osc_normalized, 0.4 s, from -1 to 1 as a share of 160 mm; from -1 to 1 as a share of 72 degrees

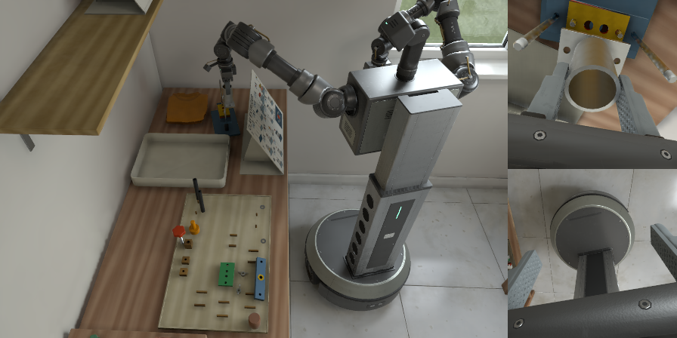R 377 -86 995, 0 0 -100, 0 -100 0, 110. L 502 575 1007, 0 0 -100, 100 -2 0, 47. Base. Camera -987 758 2063, 67 -13 -73, -22 -98 -2

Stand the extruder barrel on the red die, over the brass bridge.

[0.000, 0.000, 0.000, 0.000, 0.000, 0.000, -1.00, 0.002, 0.123, -0.069, 0.000, 0.000, 0.000, 0.21, 0.000, 0.000, 0.000]
